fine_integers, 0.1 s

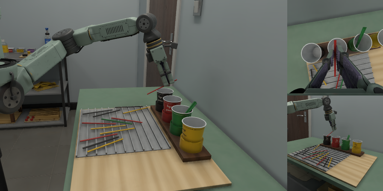R 824 106 201, 39 -11 -91, -19 -98 4, 6. Base. Camera 539 -736 455, 20 92 -35, 98 -20 4
82442,10632,20145,29887,-2771,6216,635,0,0,0

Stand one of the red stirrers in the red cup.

85942,9930,22245,29503,-1632,8642,790,-15,-23,1
